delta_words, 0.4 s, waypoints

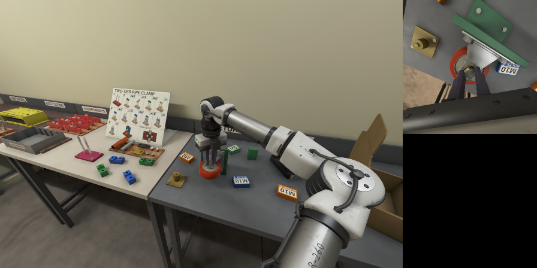R 36 388 468, 0 100 0, 90 0 43, 20. Base. Camera 515, 0 49 87, 100 0 0

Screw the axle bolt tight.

R right 0 cw 30 close 20
